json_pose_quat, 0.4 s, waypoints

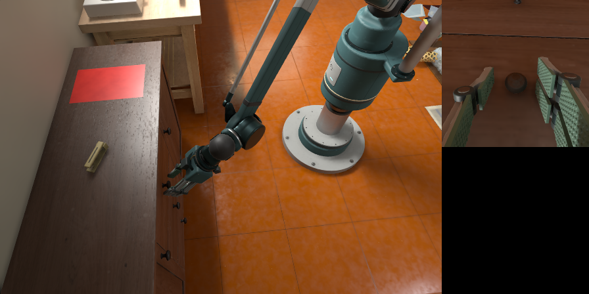R 947 549 668, 64 0 -76, -1 100 -1, 65. Camera 782 995 1617, -3 -53 -85, -100 10 -2
{"arm": {"position": [0.947, 0.549, 0.668], "rotation": [0.343, -0.004, 0.939, -0.003], "gripper": 0.065}}

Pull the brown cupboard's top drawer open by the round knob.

{"arm": {"position": [0.947, 0.548, 0.667], "rotation": [0.345, -0.005, 0.939, -0.003], "gripper": 0.003}}
